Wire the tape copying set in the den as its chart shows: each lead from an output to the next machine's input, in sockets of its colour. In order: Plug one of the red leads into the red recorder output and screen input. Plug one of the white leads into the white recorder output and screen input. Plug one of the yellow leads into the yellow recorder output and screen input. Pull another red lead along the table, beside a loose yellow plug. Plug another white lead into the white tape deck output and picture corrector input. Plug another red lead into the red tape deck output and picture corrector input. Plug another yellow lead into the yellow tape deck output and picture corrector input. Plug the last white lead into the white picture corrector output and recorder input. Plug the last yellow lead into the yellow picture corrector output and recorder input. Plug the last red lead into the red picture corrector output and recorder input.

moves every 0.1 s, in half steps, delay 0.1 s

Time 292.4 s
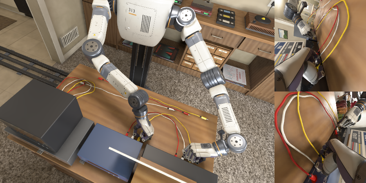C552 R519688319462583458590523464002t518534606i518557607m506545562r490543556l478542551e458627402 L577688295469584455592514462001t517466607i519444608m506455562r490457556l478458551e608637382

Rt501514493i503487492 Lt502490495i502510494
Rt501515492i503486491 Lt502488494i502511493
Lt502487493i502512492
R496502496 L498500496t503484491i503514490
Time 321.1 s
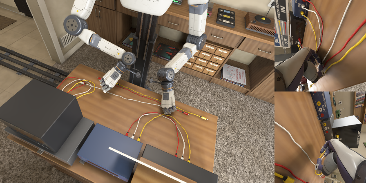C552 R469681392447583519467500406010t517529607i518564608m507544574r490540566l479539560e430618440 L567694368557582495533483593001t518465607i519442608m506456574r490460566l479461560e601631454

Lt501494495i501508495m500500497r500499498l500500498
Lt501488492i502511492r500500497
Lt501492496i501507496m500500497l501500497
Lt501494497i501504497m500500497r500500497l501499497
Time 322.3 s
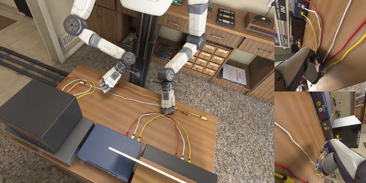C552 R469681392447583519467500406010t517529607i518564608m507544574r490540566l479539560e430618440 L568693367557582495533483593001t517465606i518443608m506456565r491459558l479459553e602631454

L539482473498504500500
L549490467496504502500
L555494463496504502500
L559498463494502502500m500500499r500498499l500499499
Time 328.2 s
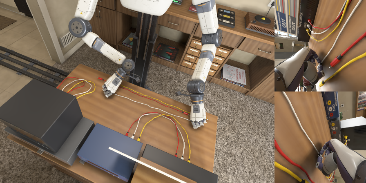C552 R470695393446583516472500404001t518534606i519557607m507544566r490540559l479540553e434622443 L604695346552583481535500593001t517466606i519443608m507456565r490459558l479459553e619622448

R504454492500490504500m500500497r500501498e484482482 L476454500498508496500m500499498r500499498l500499498
R502430484502482506500t501507497i501493497m500501498r500501498l500501499e474472476 L456434503496516492500
R500424482502476508500m500501498l500501499e470468475 L438426501496522492500
R494424476502472510500r499501499 L420422498496530490500t501493497r499498499
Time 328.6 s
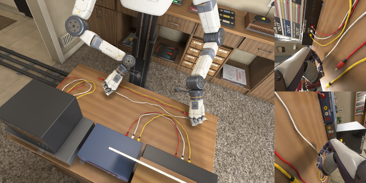C552 R471683390442581511482500402001t517534606i519557608m507545563r490541557l478541552e429617439 L597684346553581474544500590001t517466606i518443608m507455563r490458556l478458551e623619448

R492428474502470512500 L406426496496534490500
R487430470504466512500 L400430494496538488500
R487432470504464512500 L400432492496538490500
R485436468502462510500e454446477 L402434492496538490500
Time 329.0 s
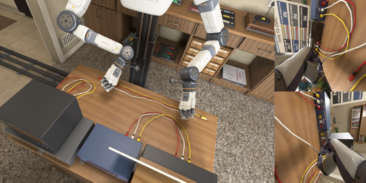C552 R469671385436577500501501400002t517534606i519557608m507545562r490542556l478541551e424612435 L581671345552576461562499579001t517466606i518443608m507455563r490457556l478458551e624618445

R485444468502460508500 L404440494496536492500
R483456470504460506500 L404452498498536494500
R483468472504462504500 L400464502500538496500
R486474474502464500500t501508496i502492496r500501499 L394474504502540498500
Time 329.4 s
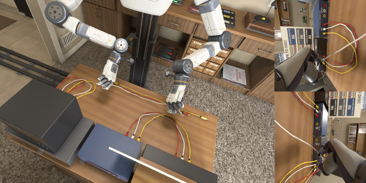C552 R466661379434573484527504404002t517534606i519557608m507545562r490542556l478541551e415602432 L562660344544573447579496561001t517466606i519443608m507455563r490457556l478458551e624617436

R486478474502464500500 L388482504504542498500t501492496i501508495
R484484474504462498500i501492496e454450507 L384486506504542500500t502490495i502509494
R481488472504462498500r500501500 L384488506504544500500t502489495i502511494
R481488470504462498500t501510496i500491495 L386488506504544500500t502487493i503512493
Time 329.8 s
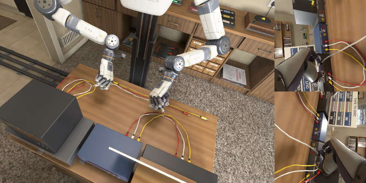C552 R463656372440574468553506415001t517534606i519557608m507545562r490543556l478541551e404590433 L536656344527573438594494533001t518466606i518443608m507455563r490457556l478458551e617619423

R483490472504460498500t501511494i502490493 L386488506506544500500t502486492i503513492
R486494474504462496500t502513493i503488492 L386488506506542502500t501484491i503514491
R486500474504466496500t502515492i503487491 L388492504506542502500
R485510472504466496500t502516491i503486490 L396506502506540500500t501483491i503515491
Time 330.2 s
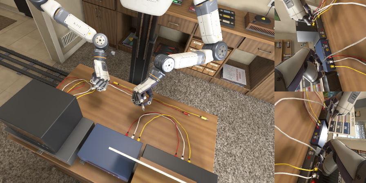C552 R461655367450575457570507429001t517534606i518557608m507545562r490543556l478541551e399584436 L516654345511575435599493509001t518466607i519443608m507455563r490457556l478458551e610619413

R483522470506466496500e486466500 L410526500508536500500
R485548468508466494500 L426556495510534500500
R487574466510470492500 L436582489512532500500
R491596468512474492500 L444600487514530498500
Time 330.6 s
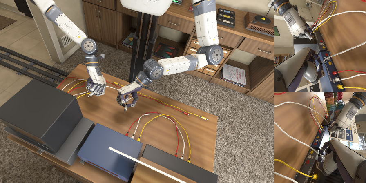C552 R458662361462578451584507447001t517535606i519557608m507545562r490543556l478541551e396578436 L499661345496578438598492484001t518465607i519443609m507455563r490457556l478458551e600617402

R491602468512478492500 L448606485514528498500
R491596470512482494500 L454598485512524498500
R491584472508486496500 L462586481510520498500
R491562472506492496500 L472562477506512500500
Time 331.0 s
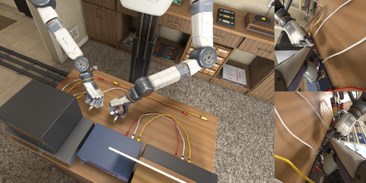C552 R457681355472584453591507460001t517535606i519557608m507545562r490543556l478541551e402584431 L488681342488583446594492466001t517465607i519443609m507455563r490457556l478458551e588615394

R492544474 L482542474502506500500
R494522482 L490522484
Rt502511494i501489493 Lt502486492i502514491m500500499
Rt502507497i501493496 Lt502491495i502510494
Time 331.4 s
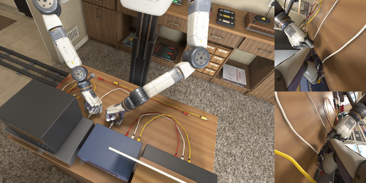C552 R455689351475585454592507462001t517535606i519557608m507545562r490543556l478541551e408588427 L485689338486584448592493462001t517465607i519443609m507455563r490457556l478458551e578615391

R500498500i501493496 Lt502493496i501508495
Lt501493496
hold
hold
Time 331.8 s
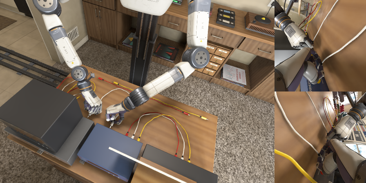C552 R455688351475585453592506462002t518534607i518556608m507545562r490543556l478541551e408588427 L485688338486584448592493462001t518466607i519444608m507455562r490457556l478458551e578615391

hold
R500500500
Re498510508
Re496516514
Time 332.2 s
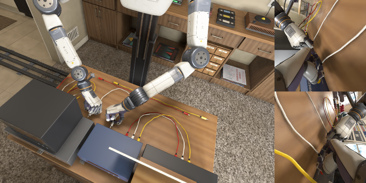C552 R455688351475585453592507462002t518534607i518556608m507545562r490543556l478541551e408588427 L485688338486584448592493462001t518466607i519444608m507455562r490457556l478458551e578615391

Re496520518
Re496520518 L500500500
Re498522520
Re498524522
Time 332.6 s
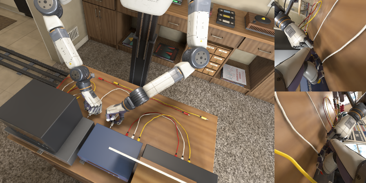C552 R455689351475585454592507462002t518534607i518556608m507545562r490543556l478541551e408591430 L485688338486584448592493462001t518466607i519444608m507455562r490457556l478458551e578615391

Re498526524
Re501532528
Re503536530
Re505540534
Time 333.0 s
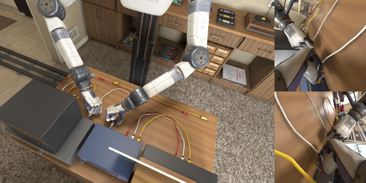C552 R455688351475585454592507462002t518534607i518556608m507545562r490543556l478541551e408598436 L485688338486584448592493462001t518466607i519444608m507455562r490457556l478458551e578614391

Re509544536
Re515548540
Rt500508496e521550542
Re527554541
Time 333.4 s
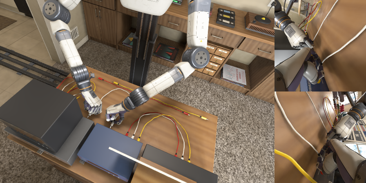C552 R455688351475585454592506462002t518534607i518556608m507545562r490543556l478541551e409604442 L485688338486584448592493462001t518466607i519444608m507455562r490457556l478458551e578615391

Re533556541
Re539556541
Re547554539
Re553552537
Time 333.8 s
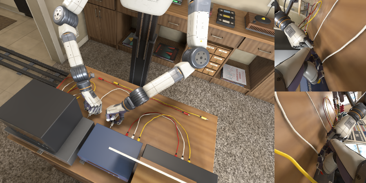C552 R456688351475585453592506462002t517534607i518557608m507545562r490543556l478541551e415615450 L485689338486584448592493462001t518466607i519444608m507455562r490457556l478458551e578615391

Re559550533
Re563546529
hold
Re522514508
